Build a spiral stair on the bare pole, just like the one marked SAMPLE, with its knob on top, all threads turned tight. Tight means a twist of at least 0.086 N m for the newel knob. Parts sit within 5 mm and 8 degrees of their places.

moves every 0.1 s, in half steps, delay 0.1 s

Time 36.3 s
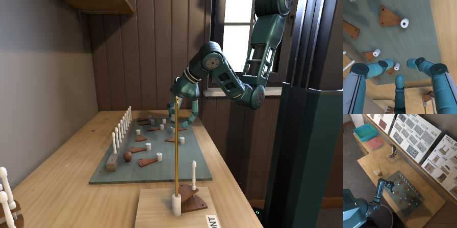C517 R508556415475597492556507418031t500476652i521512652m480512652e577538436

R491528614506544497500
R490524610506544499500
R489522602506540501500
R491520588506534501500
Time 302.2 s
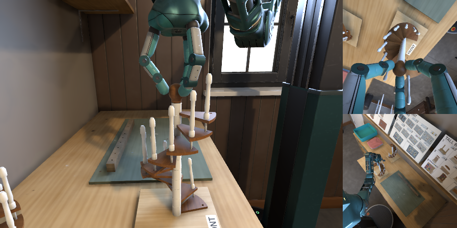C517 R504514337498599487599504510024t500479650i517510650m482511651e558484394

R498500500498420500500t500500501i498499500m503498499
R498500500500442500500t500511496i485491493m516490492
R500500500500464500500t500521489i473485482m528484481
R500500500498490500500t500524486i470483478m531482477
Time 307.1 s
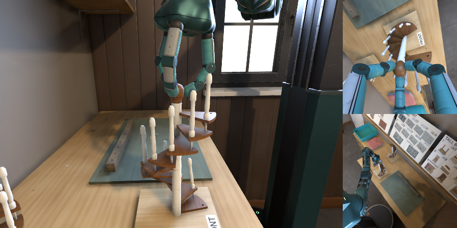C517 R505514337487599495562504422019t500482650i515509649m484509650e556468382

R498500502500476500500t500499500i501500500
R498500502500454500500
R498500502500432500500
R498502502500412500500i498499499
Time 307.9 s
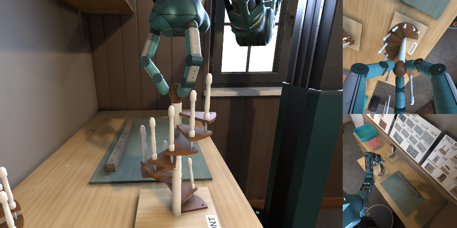C517 R504514337497599487600504501024t500479650i517510650m482510651e558484394

R498500500500420500500t500500501i498499500m503498500
R498500500498442500500t500511496i485491493m516491492
R500500500498464500500t500521489i473485482m528484481
R500500500500490500500t500523487i470483478m531482477
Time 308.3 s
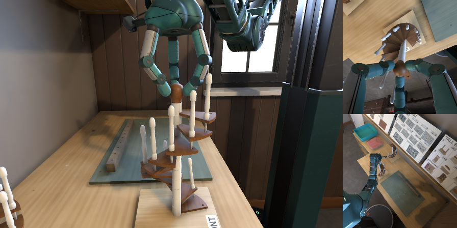C517 R504514337504599487583504556022t500480650i516509650m483510651e555487400

R500500500500514500500
R500500500500536500500
R500500500500552500500m529483478
R500500500500568498500
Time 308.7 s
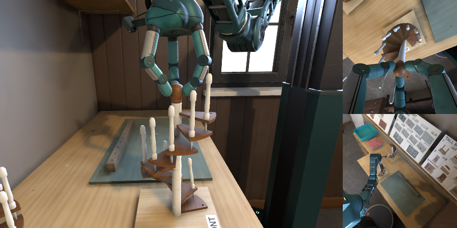C517 R504514337503599487586504550019t500482650i515509650m484509650e555487399

R502500500500580500500
R502500500500590500500
R502500500500592500500
R502500500500590500500
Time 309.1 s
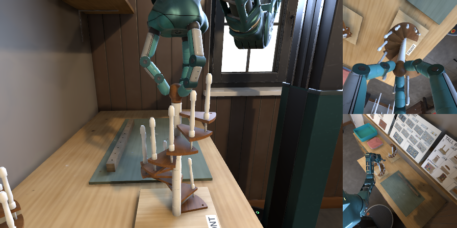C517 R504514337496599487600504496019t500482650i515509650m484509650e558484394

R500500500500584502500
R500500500500574500500
R500500500500562500500t500517491i478487485m523486484
R500498500500544500500t500506497i492495496m509495496
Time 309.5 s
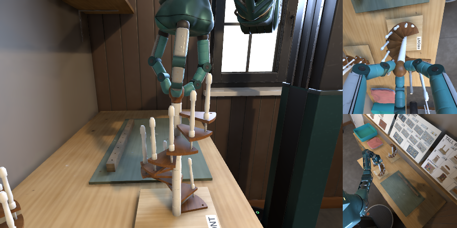C517 R505514337488599492579504438019t500482650i515509650m484509650e558474386

R500498502500526500500t500499500i500500501m499500500
R498500502500502500500t500499500i501500500
R498500502500478500500
R498500502500452500500
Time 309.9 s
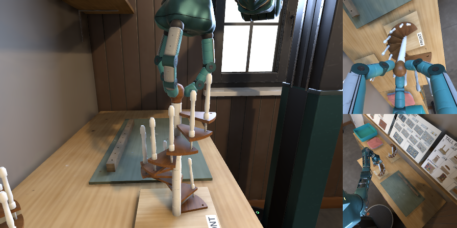C517 R505514337487599495565504424024t500480650i517510651m482511651e557469383

R498500502500430500500
R498500502500412500500
R498500502500400500500i498499499
R498500500500394500500
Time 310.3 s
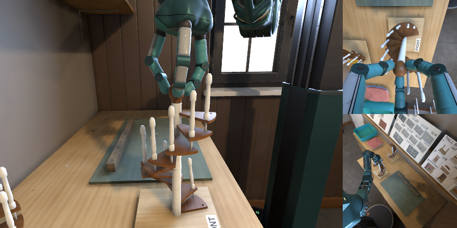C517 R504514337491599489592504462024t500480650i518510650m482511651e559479389

R498500500500396500500m502499499
R498500500498406500500t500501499i498499499
R498500500498420500500t500500501m503498499
R498500500500442500500t500511496i485491492m516491492
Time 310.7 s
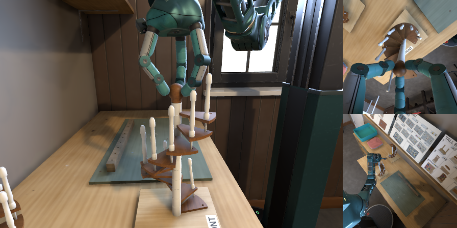C517 R504514337501599487593504535024t500479650i517510650m482510651e557486398

R498500500500466500500t500521489i473484482m528484481
R498500500500492500500t500524486i470483478m531482477
R500500500498512500500i471483479m530483478
R500500500498534500500t500522487
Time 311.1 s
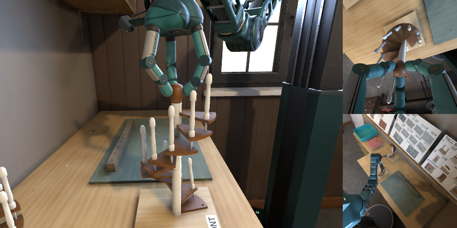C517 R504514337504599488580504560020t500482650i515509649m484509650e554487400

R500500500500554498500
R502500500500570500500
R502500500500580500500
R502500500500586500500
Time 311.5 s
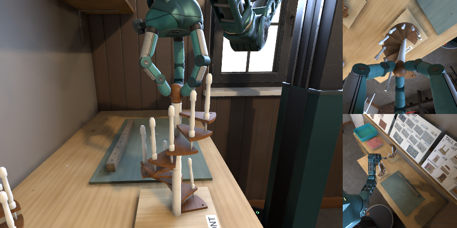C517 R504514337500599486596504527020t500482650i515509649m484509650e557486397

R502500500500592500500
R502500500500590500500
R500500500500584500500
R500498500500574500500
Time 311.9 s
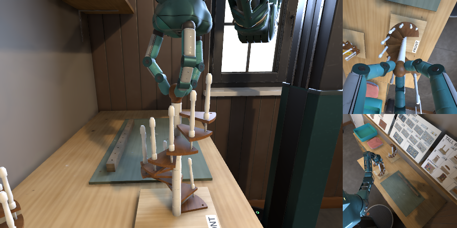C517 R505514337491599489593504463019t500482650i515509649m484509650e559480390

R500498500500562500500t500517491i478487486m523486485
R500498500500544500500t500506497i492495496m509495496
R500498502500524500500t500499500i500500501m499500500
R498500502500500500500i501500500
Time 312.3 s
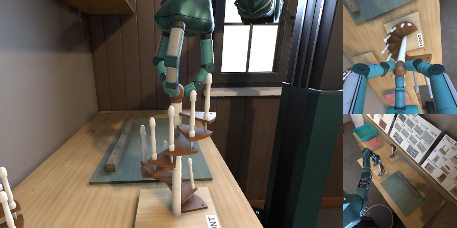C517 R505514337487599494567504425020t500481650i516509650m484510650e557470383

R498500502500478500500
R498500502500454500500
R498500500500432500500
R498500500500412500500i498499499m502499499
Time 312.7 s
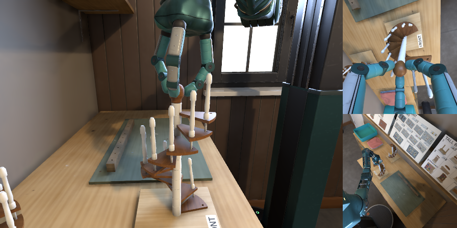C517 R505514337488599492576504435024t500480650i518510650m481511651e558473385

R498500502500400500500
R498500502500396500500m502499499
R498500500500396500500i497498498
R498500500500406500500i497498499m503498499
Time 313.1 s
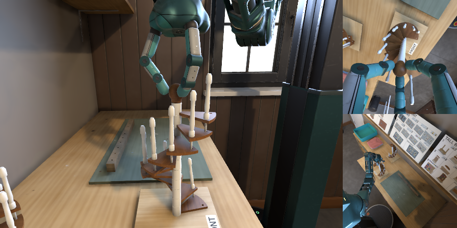C517 R504514337496599487600504500024t500479650i517510650m482511651e558484394

R498500500498418500500t500500501i498499500
R498500500498442500500t500510496i485491493m516491492
R498500500500466500500t500521489i473485482m527484482
R500500500500492500500t500524486i470483478m530483478
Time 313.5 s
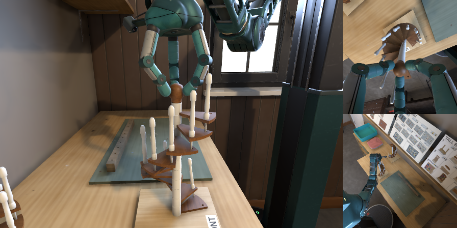C517 R504514337504599487583504556022t500480650i517510650m483510650e555487400

R500500500498514500500
R500500500498534500500t500522487
R500500500500552500500
R502500500500568500500
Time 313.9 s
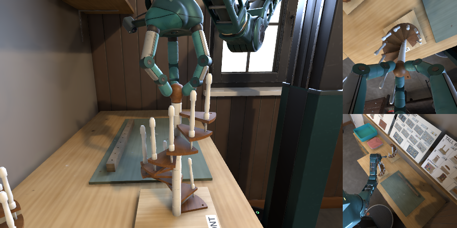C517 R504514337503599486586505550020t500482650i515509650m484509650e555487399

R502500500500580500500
R502500500500588500500
R502500500500592500500
R502500500500590500500
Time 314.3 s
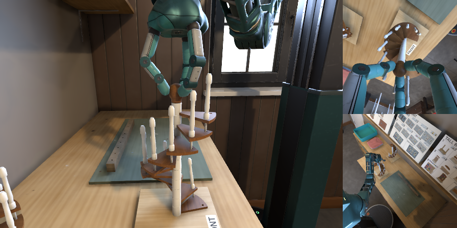C517 R504514337495599487600504496020t500482650i515509650m484509650e559484394

R500500500500584500500
R500500500500574500500
R500500500500562500500
R500498500500544500500
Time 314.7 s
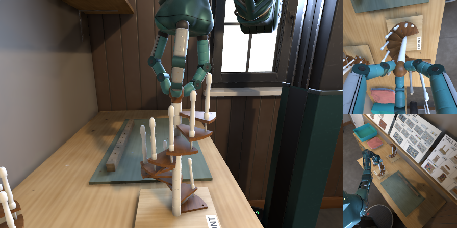C517 R505514337488599492579504438020t500482650i515509650m484509650e558474386

R500498502500528500500
hold
hold
hold
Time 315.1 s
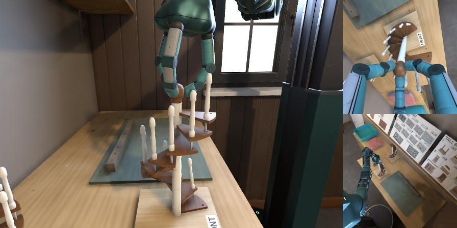C517 R505514337487599495562504422020t500482650i515509650m484509650e556468382

Rt500511494i485491491m516491491
R500500502500496500500t500499500i499500500m501500500
R498500502500488500500i501500500m499500500
R498500502498476500500
R498500502498454500500
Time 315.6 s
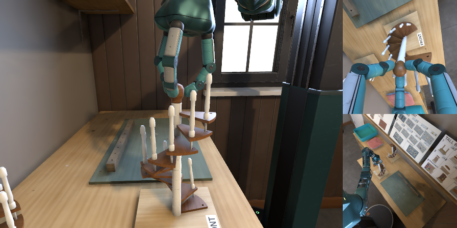C517 R505514337487599494565504424023t500480650i517510650m482510651e557469383

R498500502500432500500
R498500502500412500500
R498502500500400500500i498499499m502499499
R498500500500396502500
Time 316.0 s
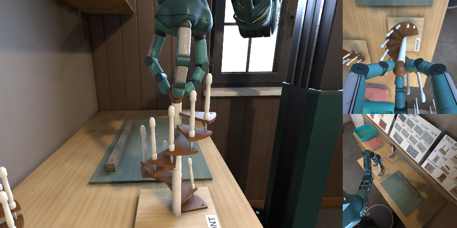C517 R504514337492599489593503462024t500480650i518510650m482511651e559480390

R498500500500398502500i497499499m502499499
R498500500500406500500m503498499
R498500500500420500500t500500501i498499500
R498500500498442500500t500510496i485491493m516491492
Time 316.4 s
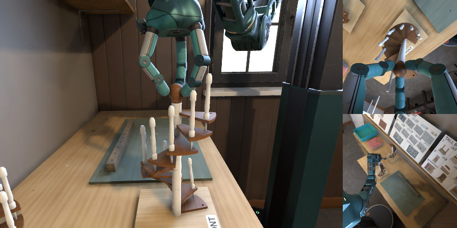C517 R504514337501599487594504535024t500480650i517510650m482510650e557486398

R498500500498464500500t500521489i473484482m527484482
R500500500500490500500t500523486i470483477m530483478
R500500500500514500500t500522487i471483478
R500500500500536500500m529483479
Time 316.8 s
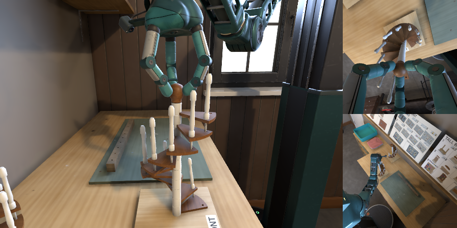C517 R504514337504599487580504560020t500482650i516509650m484509650e554487400

R500500502500552500500i472483479
R502500502500568500500
R502500500500580500500
R502500500500588500500
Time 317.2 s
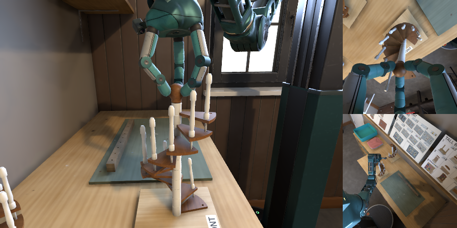C517 R504514337500599486596504528020t500482650i515509650m484509650e557486397

R502500500498592500500
R502500500500590500500
R502500500500584500500
R500498500500574500500
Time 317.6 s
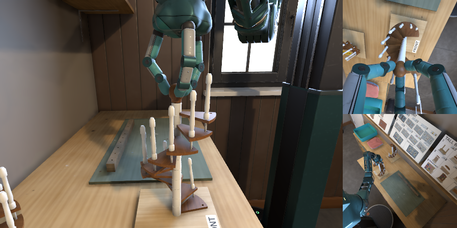C517 R505514337491599489593504463020t500482650i515509650m484509650e559480390

R500498500500562500500t500517491i478487485m523487485
R500498500500542500500t500506497i492495496m508495496
R500498502500524500500t500499500i500500501m500500501
R500500502500502500500i501500500m499500500
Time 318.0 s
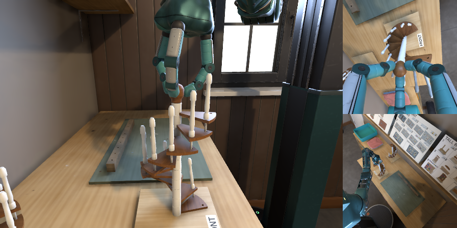C517 R505514337487599494567504426021t500481650i516509650m483510650e557470383

R498500502500480500500
R498502502500452500500
R498500502500430500500i499499499m502499499
R498500502500412500500i498499499
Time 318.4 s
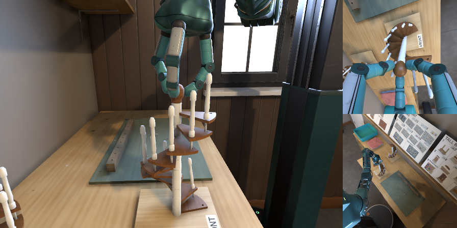C517 R504514337488599492576504435024t500480650i518510650m481511651e558473385

R498500500500400500500
R498500500500396500500i497499499m503498499
R498500500500398500500t500502499
R498500500500406500500i497498499
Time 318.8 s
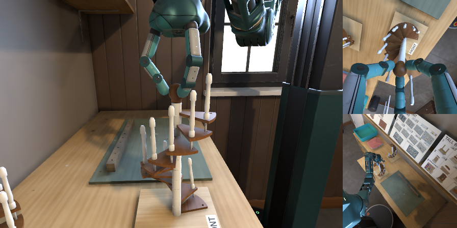C517 R504514337496599487600504500024t500480650i518510650m482511651e558484394

R498500500498420500500t500500501i498499500m503498499
R498500500498442500500t500510497i485491493m516491492
R500500500500464500500t500520490i473484482m528484482
R500500500500490500500t500523487i470483478m531482478
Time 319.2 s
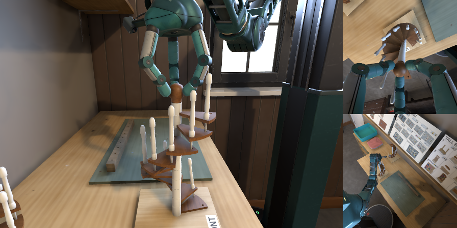C517 R504514337504599487583504556022t500481650i517510650m483510650e555487400

R500500500498514500500m530483478
R500500500498536500500
R500500502500554500500
R502500500500568500500
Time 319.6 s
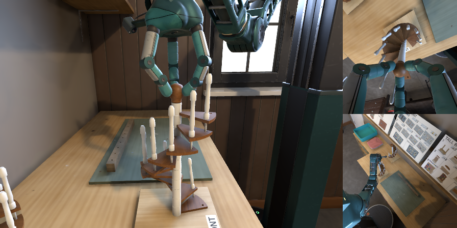C517 R504514337503599486586505550020t500482650i516509650m484509650e555487399

R502500500500580500500
R502500500500588500500
R502500500500592500500
R502500500500590500500
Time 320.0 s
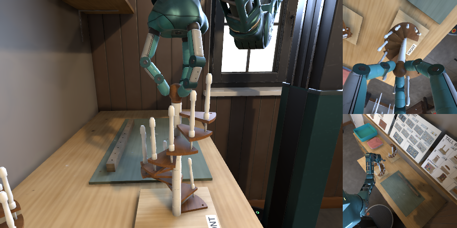C517 R504514337495599487600504496020t500482650i515509650m484509650e559484394

R502500500500584500500
R500500500500574500500
R500500500500562500500t500517491i478487486m523487485
R500498500500544500500t500506497i492495496m508495496
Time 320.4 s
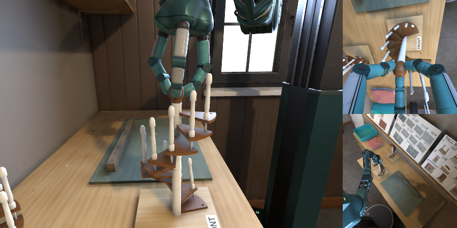C517 R505514337488599492579504438020t500482650i515509650m484509650e558474386

R500500502500524500500t500499500i500500501m500500501
R500500502500500500500t500499500i501500500m499500500
R498500502500478500500
R498502502500454500500
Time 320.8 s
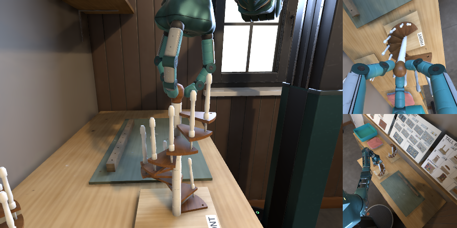C517 R505514337487599494565505424024t500480650i517510651m482511651e557469383

R498500500500432500500
R498500500500412500500m502499499
R498500502500400500500i498499499
R498500502500396500500
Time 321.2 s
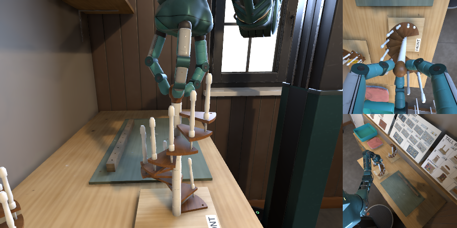C517 R504514337491599489593504462025t500480650i518510650m482511651e559480389

R498500500500396500500m502499499
R498500500500404500500i498499499
R498500500500420500500i498499500m503498499
R498500500498442500500t500511495i485491492m516491492
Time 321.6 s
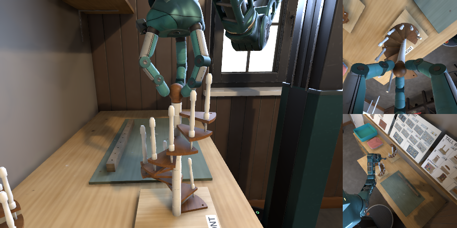C517 R504514337501599487594504535024t500479650i518510650m482511651e557486398

R498500500498464500500t500521489i473485482m528484482
R500500500500490500500t500524487i470483478m530482478
R500498500500514498500
R500498500500536498500i472484479
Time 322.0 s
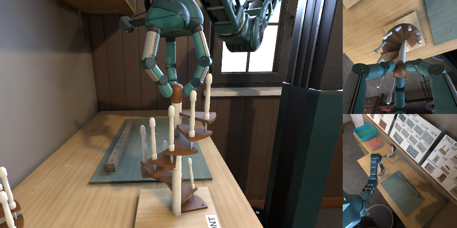C517 R504514337504599487580504560020t500481650i515509650m484510650e554487400

R500498500500554500500
R502498500500568500500
R502500500500580500500
R502500500500588500500
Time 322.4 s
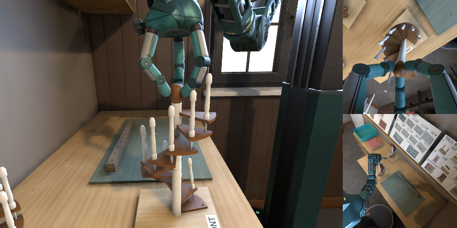C517 R504514337500599486596504528020t500482650i516509649m484509650e557486397

R502500500500590500500
R502500500500590500500
R502498500500586500500
R500498500500574500500
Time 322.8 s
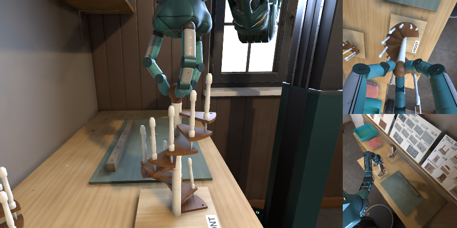C517 R504514337492599488596504471020t500482650i515509649m484509650e559480390

R500498500500562500500
R500498500500544500500
R500498502500526500500
R500498502498512500500
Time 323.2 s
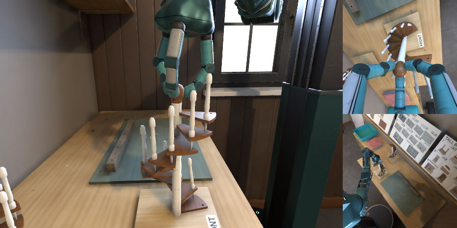C517 R505514337487599494568504427020t500482650i515509649m484509650e557470383

hold
hold
R498498502500500500500
hold
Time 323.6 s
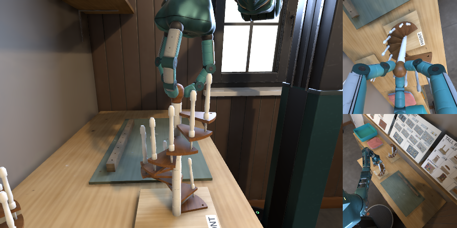C517 R505514337487599494562504422020t500482650i515509649m484509650e557468383

Rt500512494i485491491m516491491
R498498500500498500500t500499500i499500500m501500500
R498498500500492500500i501500500m499500500
R498500500498482500500
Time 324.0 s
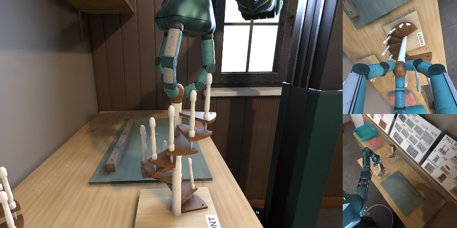C517 R505514337487599495562504422022t500481650i516509650m483510650e556468382

R498500500498464500500
R498502500500444500500
R498502500500422500500i498499499
R498500500500406500500i497498499
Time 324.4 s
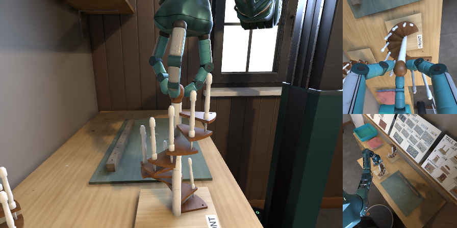C517 R504514337489599491580504440025t500480650i518511650m482510650e558475386

R498500500500398500500
R498500502500394502500
R496502501500400502500i496498498
R496502501500412500500t500502499
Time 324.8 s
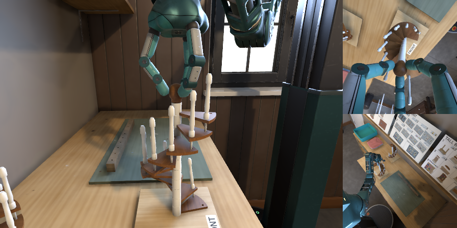C517 R504514337497599487599504510024t500480650i518510650m482510650e558485395

R498500498500432500500t500499501i499499500m501499500
R498500498500452500500t500503499i494496498m507496497
Rt500506498i491495496m510494496
R500500500500502500500t500507497i489494495m510494495
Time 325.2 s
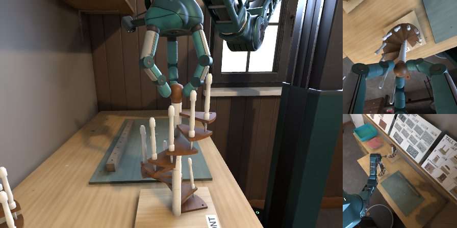C517 R504514337504599488581504559024t500480650i518510650m483510650e554486399

R500500500500526500500i489494495m511494495
R500500500498546498500
R500500500498562500500
R502500500500576500500
